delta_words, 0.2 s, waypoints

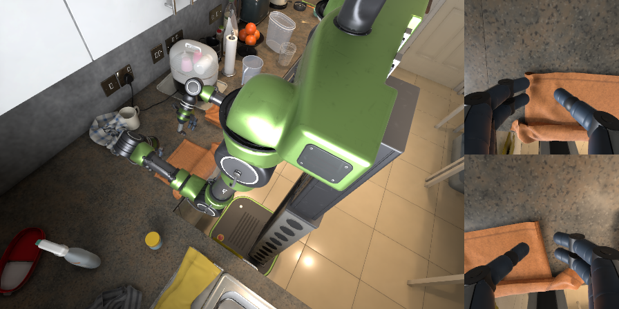R -139 906 709, 0 100 0, 57 0 82, 31, tips 0 -25 146, 12 23 146, -12 24 147. L -260 906 519, 0 100 0, 51 0 86, 31, tips 0 25 146, 12 -24 147, -12 -23 147. Base. Camera 1903, 7 84 54, 100 -9 0

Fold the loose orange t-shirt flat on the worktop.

R down 5 near 1 ccw 1t500500500i500500500m500500500 L down 5 near 3 close 1t500500500i500500500m500500500 B500500500
